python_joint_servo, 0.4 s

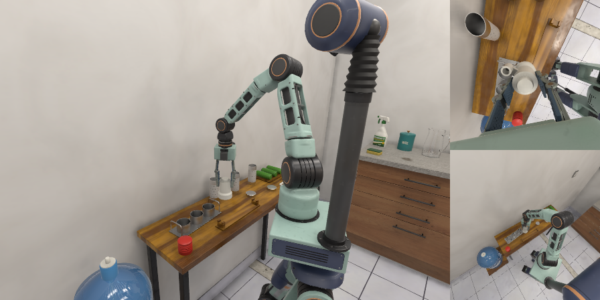R joints 63 22 36 120 -19 44 64, 372 -220 183, 0 -1 -100, -98 -18 1, 54. Torso joints 395. Base. Camera 23 800 684, 31 -90 -30, -94 -33 1
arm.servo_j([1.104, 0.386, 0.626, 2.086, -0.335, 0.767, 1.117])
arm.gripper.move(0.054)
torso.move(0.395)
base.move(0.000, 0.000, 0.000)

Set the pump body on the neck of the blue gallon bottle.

arm.servo_j([1.141, 0.376, 0.887, 2.153, -0.421, 0.788, 0.580])
arm.gripper.move(0.045)
